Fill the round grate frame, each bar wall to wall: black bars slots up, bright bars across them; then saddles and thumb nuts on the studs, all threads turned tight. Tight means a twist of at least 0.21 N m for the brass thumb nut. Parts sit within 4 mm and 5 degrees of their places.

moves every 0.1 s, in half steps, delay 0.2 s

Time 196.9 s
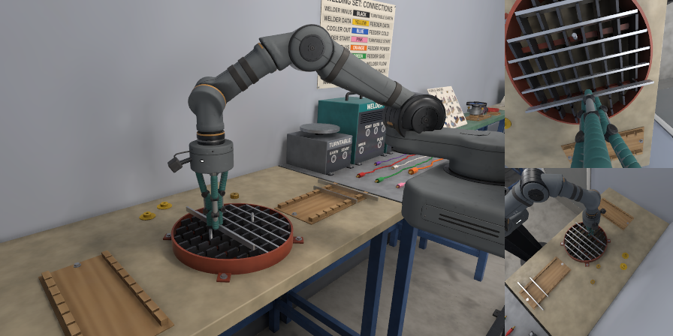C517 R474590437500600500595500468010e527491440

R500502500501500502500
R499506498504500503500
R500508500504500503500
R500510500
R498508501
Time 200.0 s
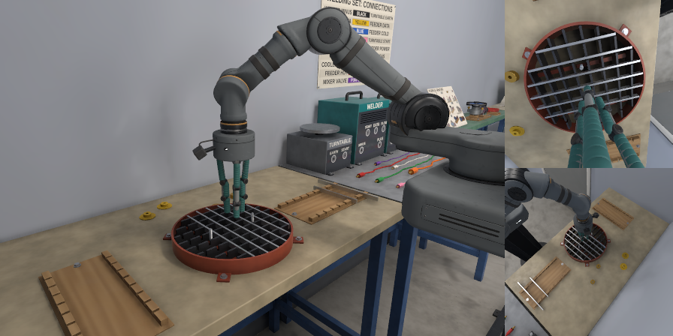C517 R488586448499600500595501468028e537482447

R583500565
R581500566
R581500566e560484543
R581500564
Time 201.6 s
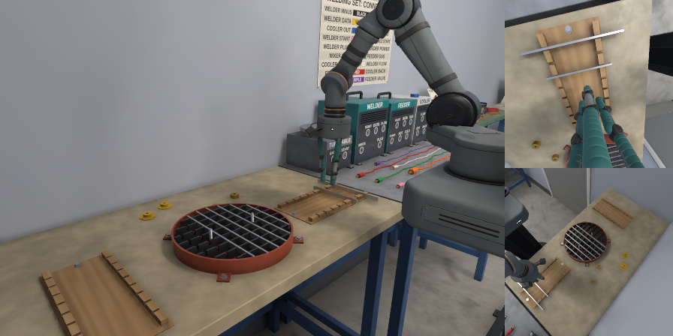C517 R561586506499600500595501468028e589467481

R571512557
R560524547
R538534529
R515534513
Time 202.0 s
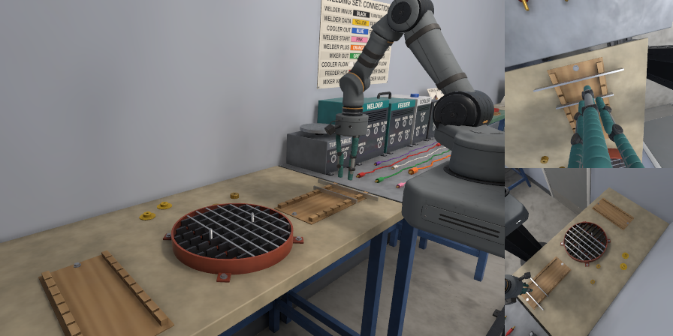C517 R578588519500600499595500468028e600468489

R501520502
hold
hold
R500500500
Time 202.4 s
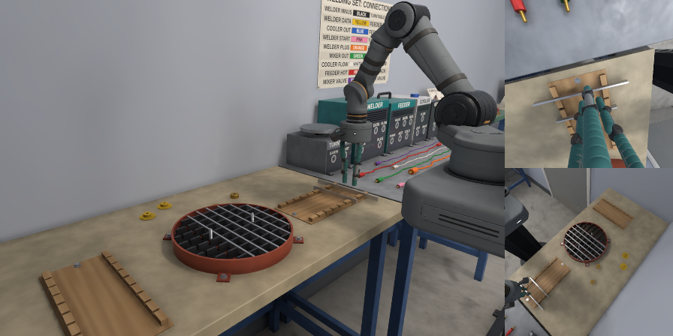C517 R581593522500600500595500467028e601472494

hold
hold
hold
hold
R500516500
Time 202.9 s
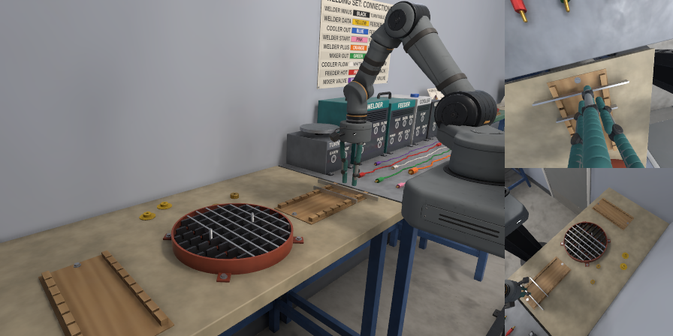C517 R581593522500600500595500468028e601472494

R500532500500498500500e495520513
R500534500
R500524500
R500514500
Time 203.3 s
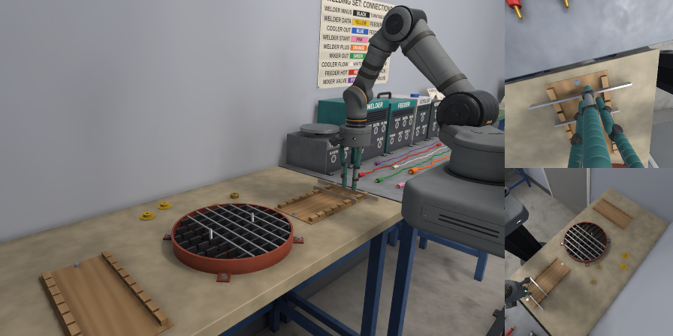C517 R581598522500600500595500468028e600474496

hold
hold
R500498500500500500472
hold
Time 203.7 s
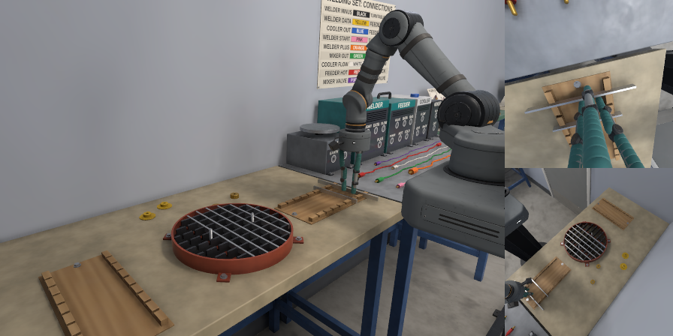C517 R581600522500600500595500468028e599476497

hold
hold
hold
hold
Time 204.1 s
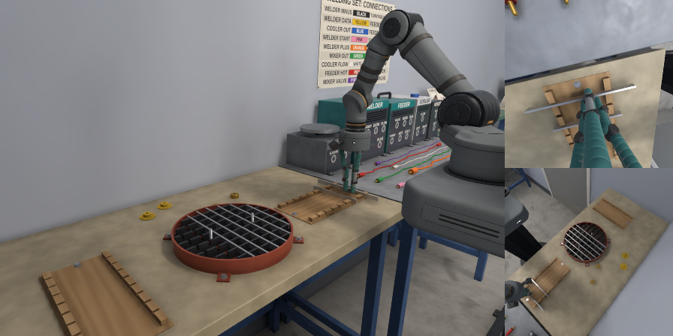C517 R581600522500600500595500468012e599476497

hold
hold
hold
hold
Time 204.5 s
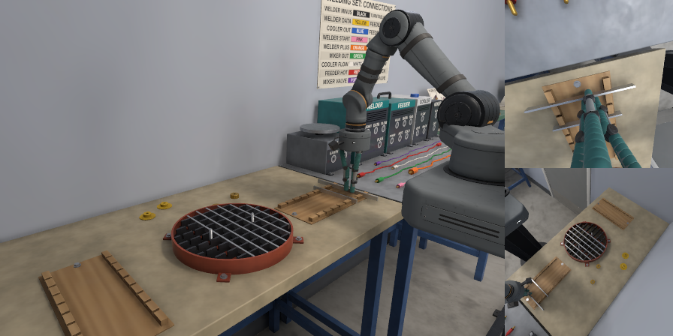C517 R581600522500600500595500468011e599476497

R500476500
R497452499
R488434488
R472428473
R446454455
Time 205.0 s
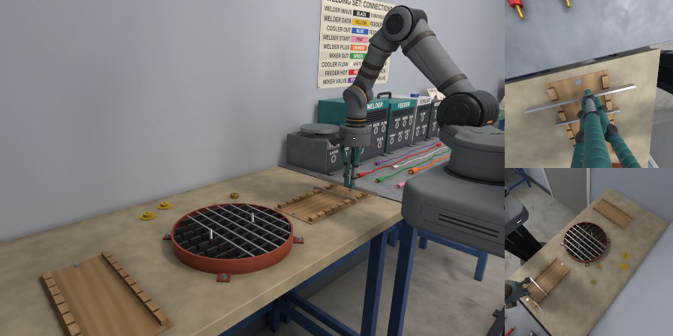C517 R581595522500600500595500468010e601473495

R426486440
R418500432
R419500430500500500500
R420500429
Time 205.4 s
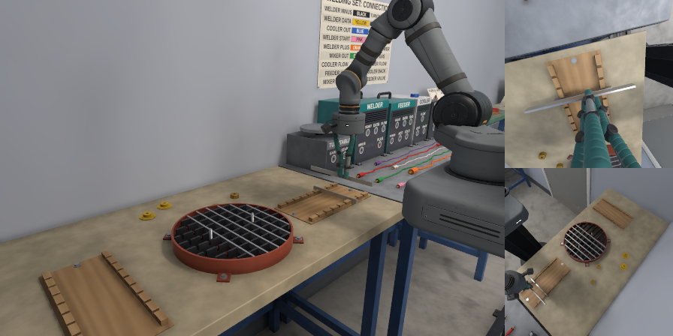C517 R570585513500600500595500468010e597467485

R421500431
R420500432
R420498432
R420498432
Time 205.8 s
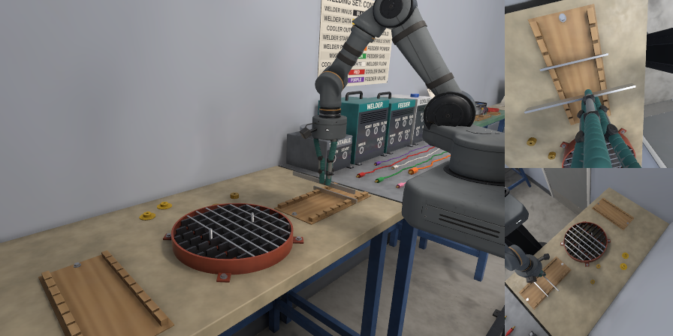C517 R552585497501600501595500468010e584467477

R420500432e451512466
R420500432
R420500432
R420500432
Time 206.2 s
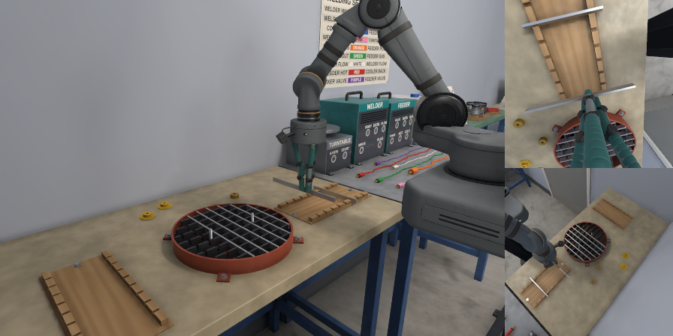C517 R534585482501600500595499468010e572468469

R420500432
R420498432
R420498432
R420500432
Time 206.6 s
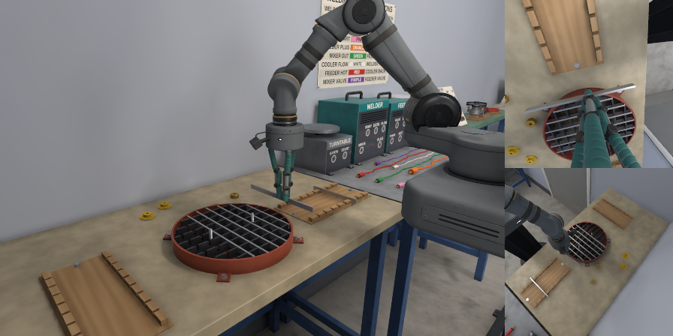C517 R517585467501600500595499468010e559472461

R420500432
R420500433
R420500433
R420500432
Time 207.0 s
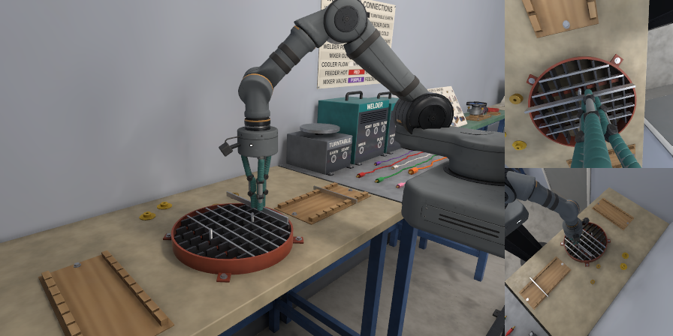C517 R499585451501600500595499468010e546477451

R420500432
R426502435
R435508446
R457518465
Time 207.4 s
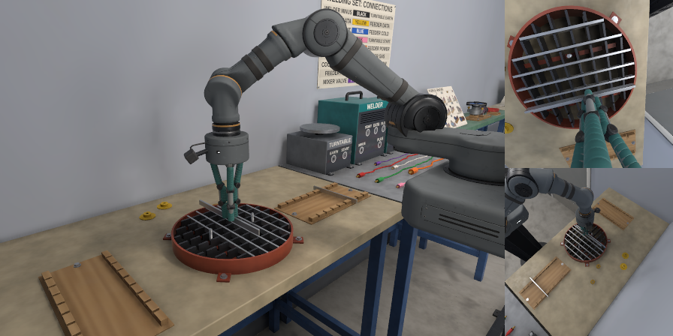C517 R481585436501600500595499468010e532485441

R479526483
R494518496
hold
R500498500501500502500
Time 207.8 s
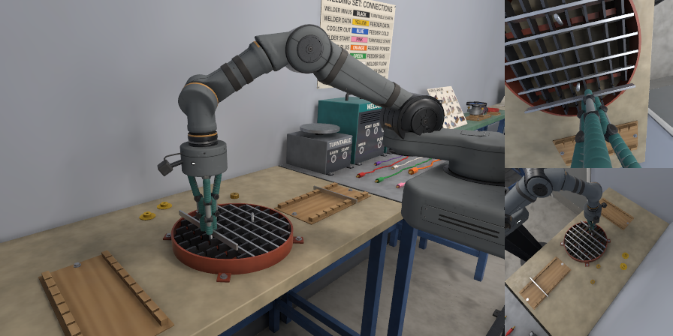C517 R471589428501600500595499468010e524492434

hold
hold
hold
hold
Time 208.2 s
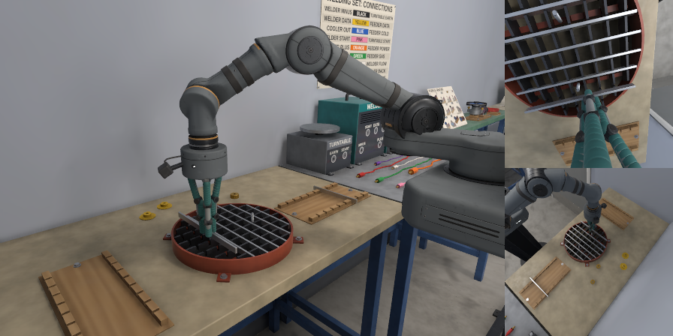C517 R471590428500600500595500468010e524492434

hold
R501502502
R499506503504500503500
R498508501504500505500
R500508500
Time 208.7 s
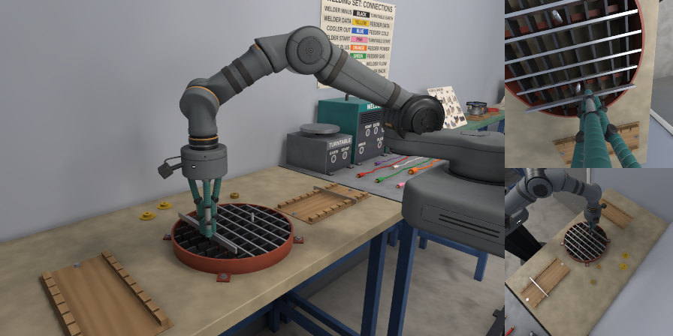C517 R471590428500600500595500468010e524492434

R503508501
R500508500
R499506498
R501506497
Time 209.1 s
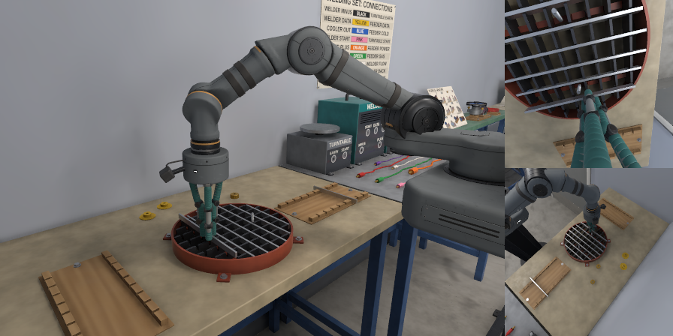C517 R471592428498600502595503468010e525492433

R503506496
R502504499499500498500
R501504502496500497500
R499504503496500497500
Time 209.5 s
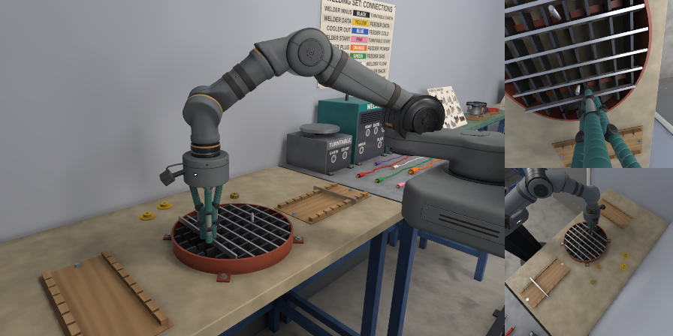C517 R471594427498600502595503468010e524493433

hold
R500500500
R500500500500500500500
hold
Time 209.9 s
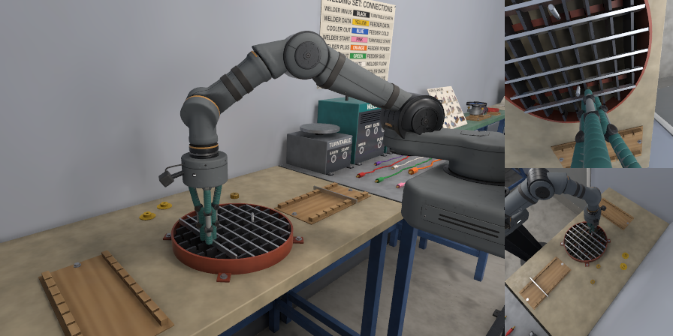C517 R471595428500600500595500468010e523494434

hold
R500500500500500500510
hold
R500498500
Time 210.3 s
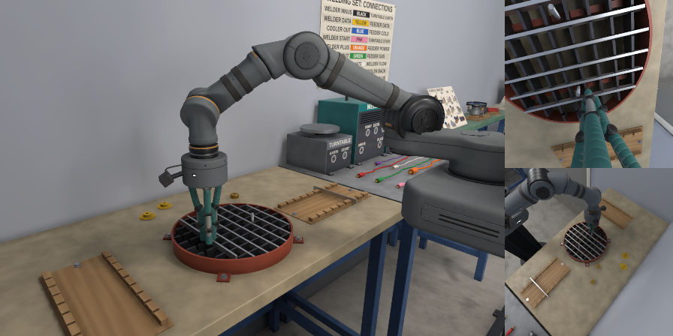C517 R471595428500600500595500468010e523495434

hold
hold
hold
R504478503
R511456508500500500507
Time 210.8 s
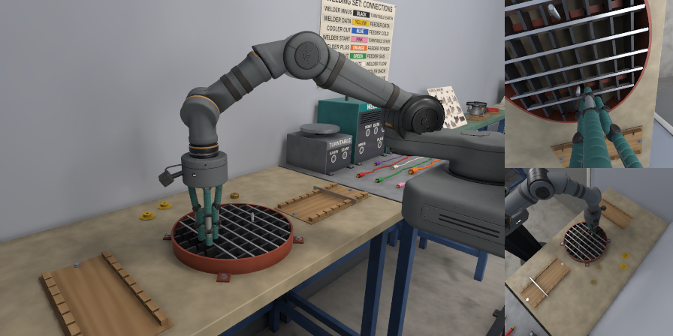C517 R471595428500600500595500468021e523495434

R535456532
R561470555
R574484569e558462554
R578494572
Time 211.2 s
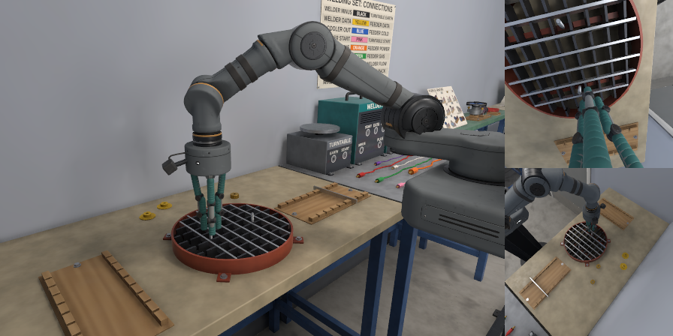C517 R474588431500600500595501468025e528489436

R578500572
R579500569
R578500572
R579500574
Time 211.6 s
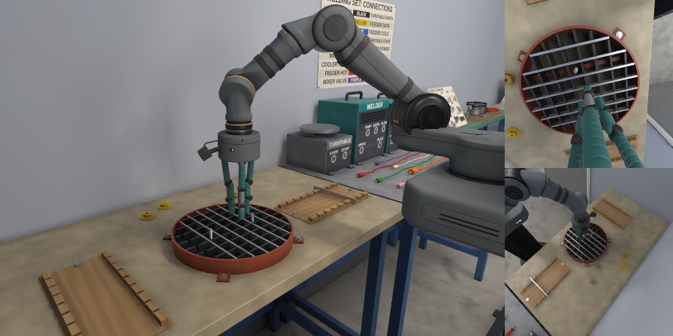C517 R491586447499600500595501468028e541480448

R580500571
R580498571
R577498570
R578500572
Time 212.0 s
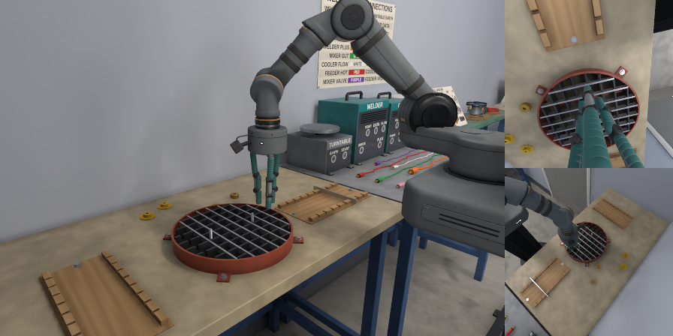C517 R509586463499600500595501468028e554474458

R578502572
R578500572499502498500
R578500572
R580500571
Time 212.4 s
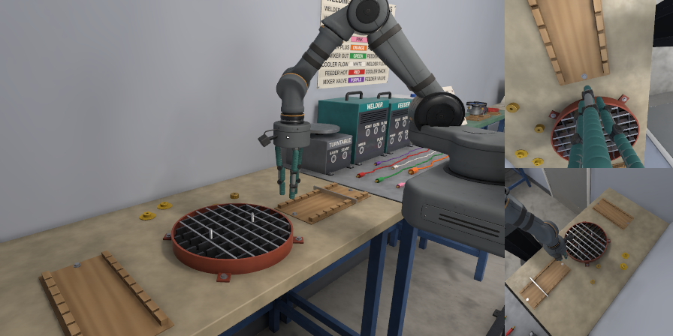C517 R526586479499600500595501468028e566470468

R580500571
R578498572
R578500572
R577504570
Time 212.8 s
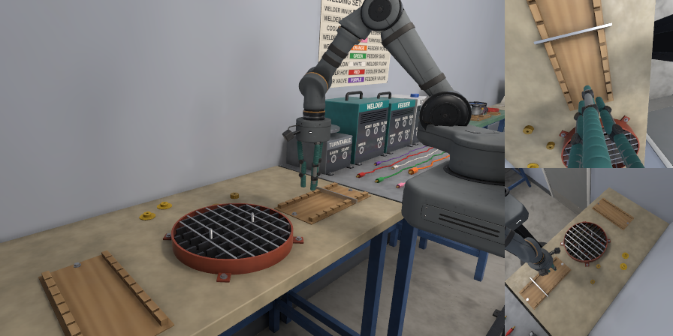C517 R543586494499600500595500468028e579468476

R570514564
R558524554
R535532532
R513534514
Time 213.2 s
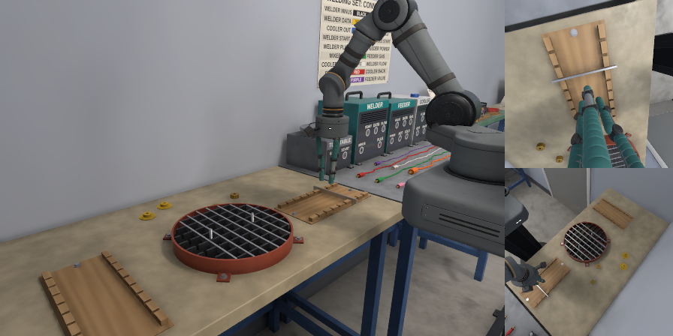C517 R560587510500600499595500468028e589469485

R504520503
R500506500
hold
hold
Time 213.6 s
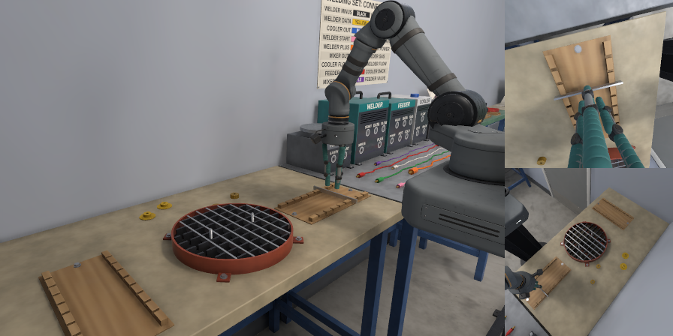C517 R565593515500600500595500468028e590472490

hold
hold
hold
R500516500e500512504
R500530500
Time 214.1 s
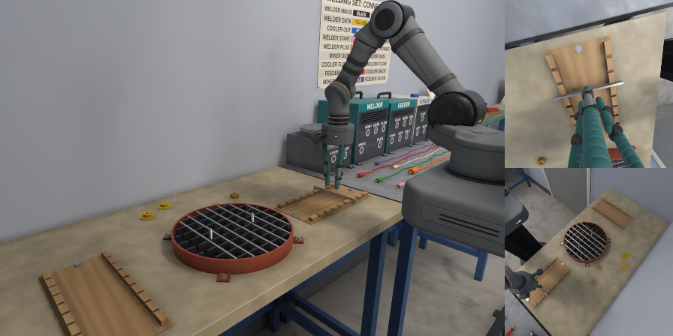C517 R565593514500600500595500468028e590472490

R500532500500498500500
R498526501
R500514500
hold
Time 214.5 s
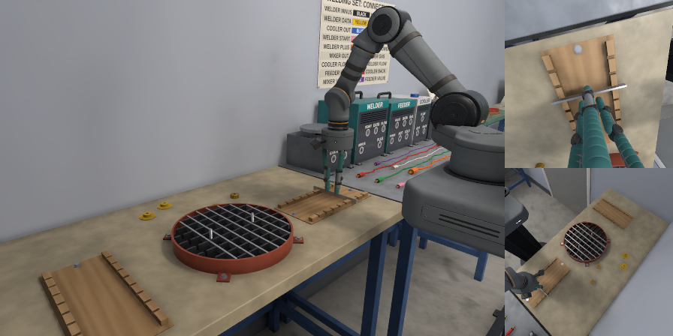C517 R565598515500600500595500468028e588476492

hold
R500500500500500500472
hold
hold
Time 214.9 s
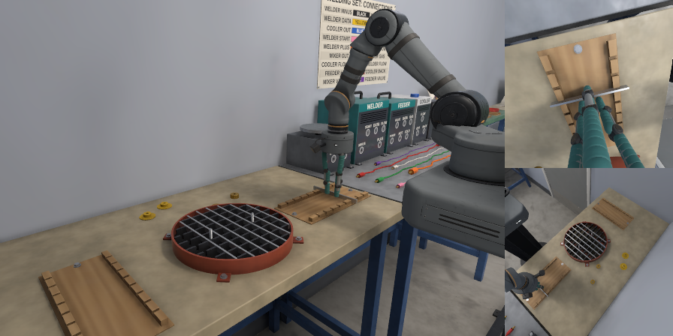C517 R565600515500600500595500468028e587477493

hold
hold
R500500500
hold
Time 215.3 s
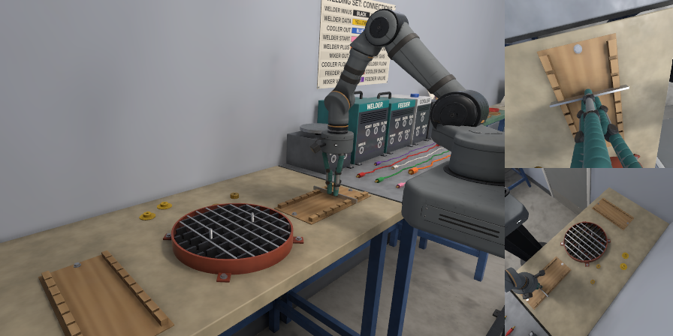C517 R565600514500600500595500468012e587477493

hold
hold
hold
R500476500
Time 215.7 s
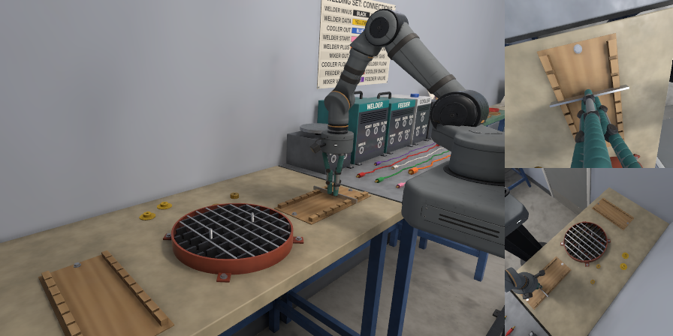C517 R565600514500600500595500468010e587477493

R496450497
R485432487
R469430472
R445456453
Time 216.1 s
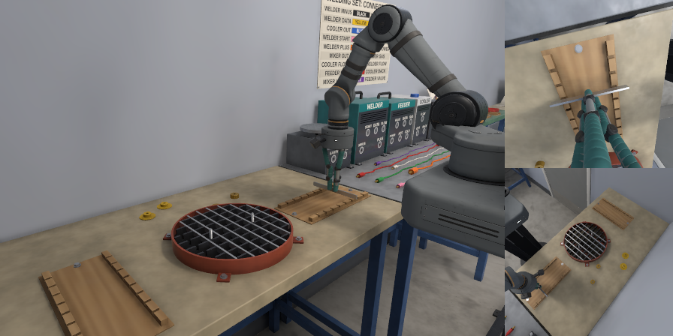C517 R565595514500600500595500468010e590473490

R425486438
R415500432
R416502429500500500500
R419500430
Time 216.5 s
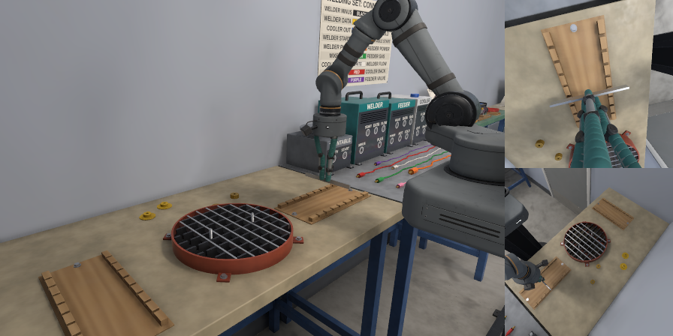C517 R554585505500600500595500468010e586468481

R419500430
R419500430
R419500430
R420498432
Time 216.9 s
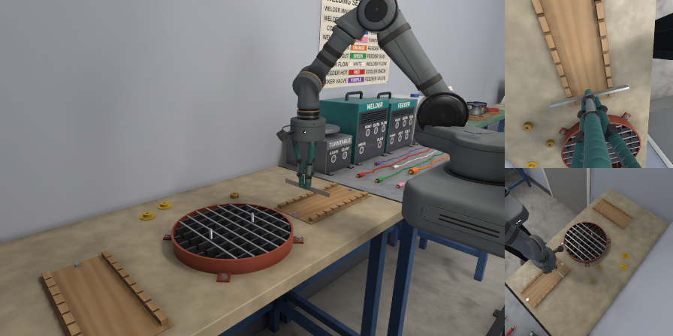C517 R535585489501600500595499468010e572469473

R418498432
R420500432e450522464
R420500432
R419500430
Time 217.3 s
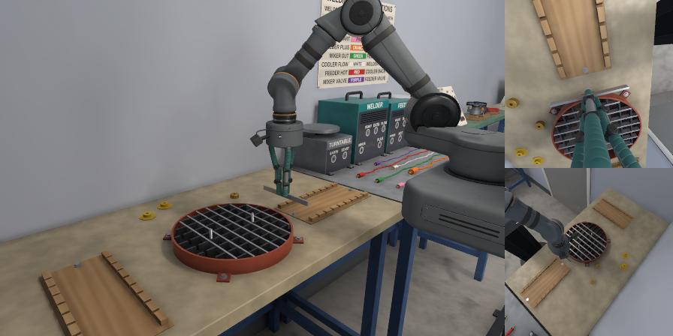C517 R517585474501600500595499468010e559472464

R417500431
R417500431
R420500432
R420500432
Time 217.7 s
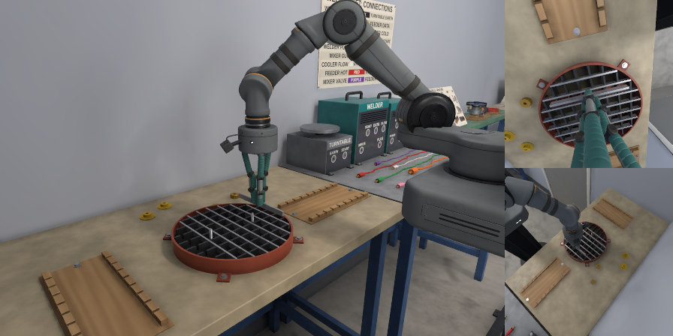C517 R499585458501600500595499468010e546478455

R419500430
R417500431
R418500432502500504500
R424504436
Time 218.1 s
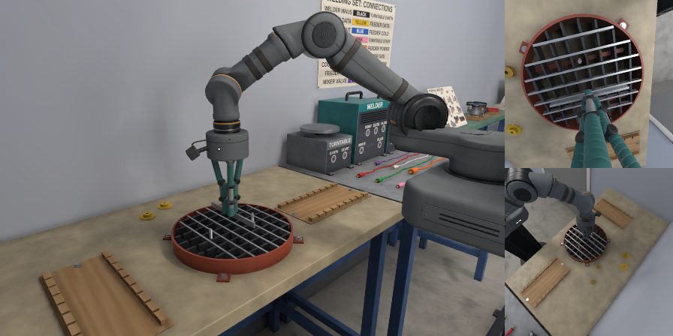C517 R481585442501600500595499468010e533485444

R434508443
R454518462
R476526482
R492518497
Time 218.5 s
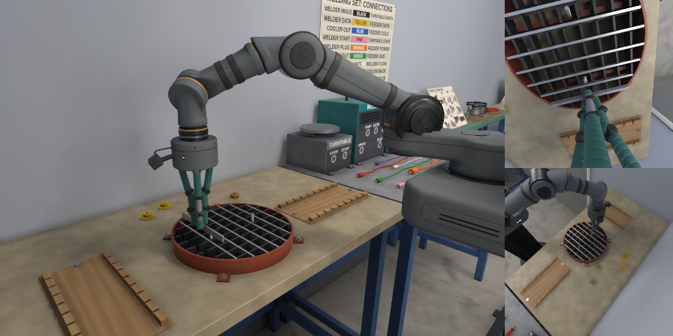C517 R464586428501600500595499468010e520496433

hold
hold
hold
hold
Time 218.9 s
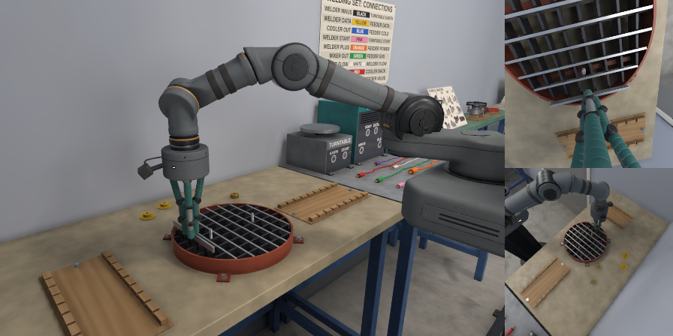C517 R461590426500600500595500468010e518500431

hold
hold
R500502500
R500506500504500503500
R499508498
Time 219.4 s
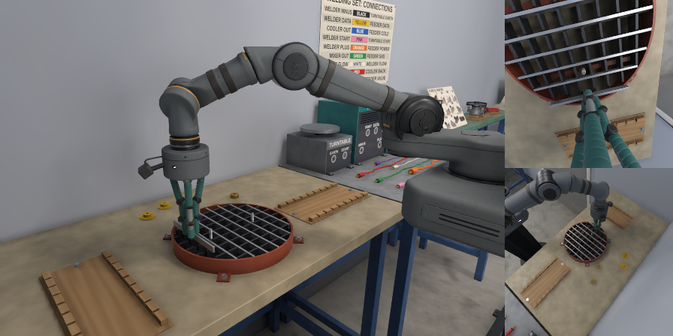C517 R461590426500600500595500468010e518500431

R500508500
R500510500
R500508500
R502506499
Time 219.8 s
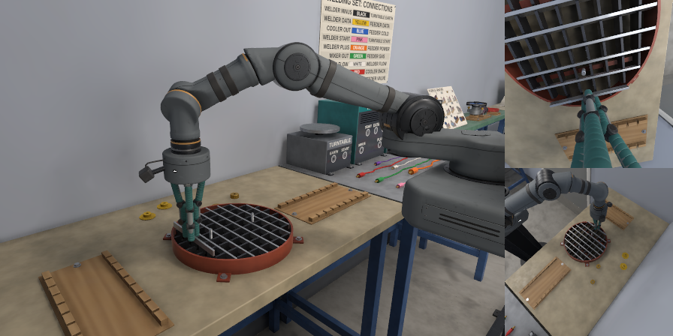C517 R461592426498600502595502468010e518500430

R503506496
R503506496
R502504499497500499500
R500504500
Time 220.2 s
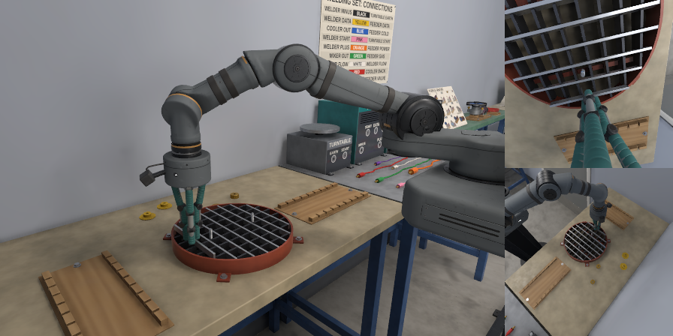C517 R461593425498600502595502468010e518501430

R496506502496500497500
hold
hold
hold
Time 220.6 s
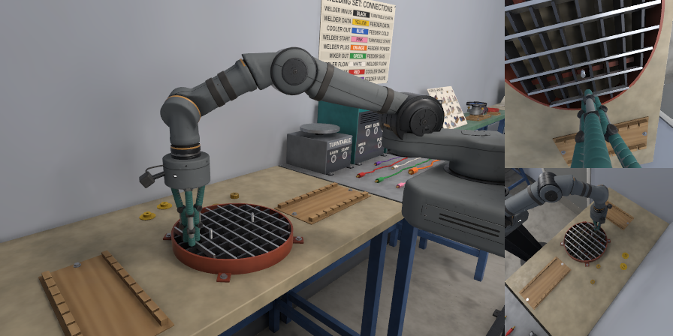C517 R461595426500600500595500468010e517502431

hold
R500500500
R500500500500500500510
hold
hold
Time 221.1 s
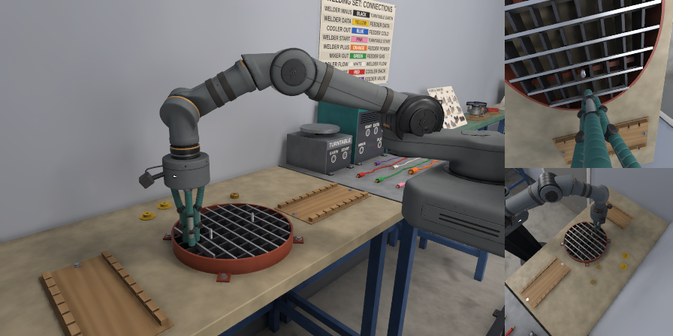C517 R461595426500600500595500468010e517502431

hold
hold
hold
R504480503
R509458509
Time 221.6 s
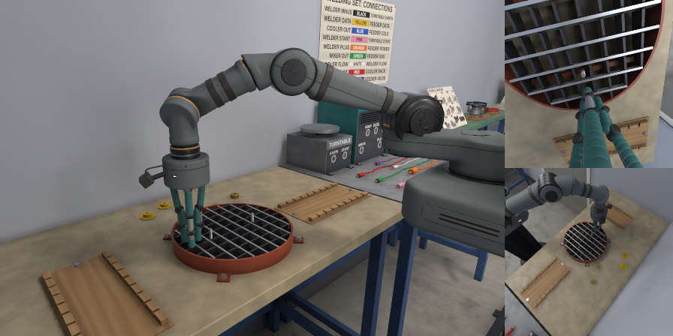C517 R461595426500600500595500468020e517502431

R531456529
R559468550
R573484563
R575494566
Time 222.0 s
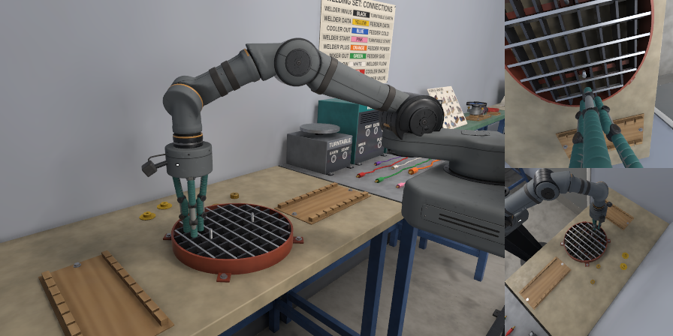C517 R464588428500600500595500468020e520496433

R577498566
R577500566e558472553
R577500566e556474549
R578500567
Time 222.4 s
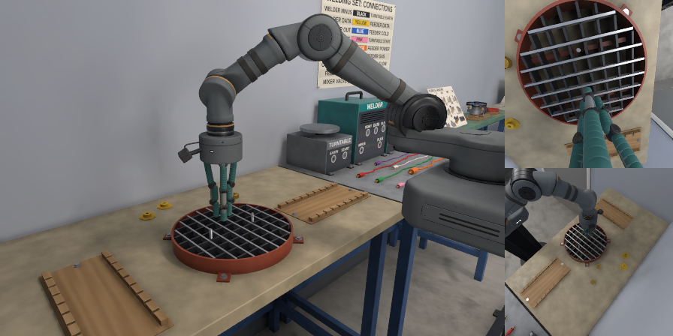C517 R481586443499600500595501468020e533484445

R575500566
R577500566
R578500567
R578500567
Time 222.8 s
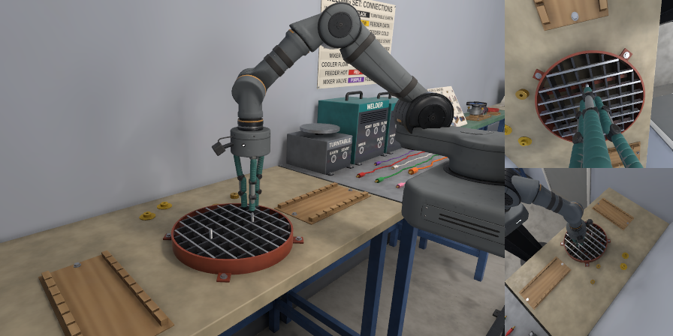C517 R498586458499600500595501468020e546478455

R575500566
R575500566
R577500566
R577498566
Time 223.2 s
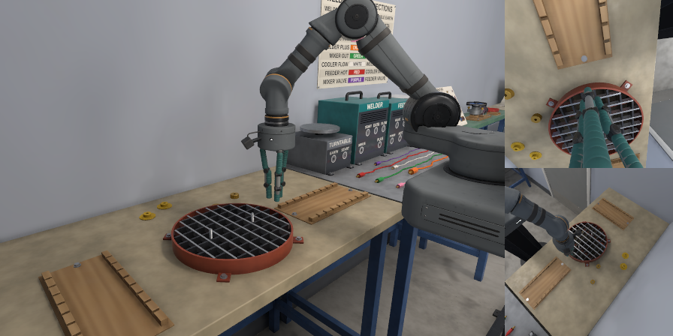C517 R515586473499600500595501468020e559473464

R571500562
R564500556
R546500542
R532500527
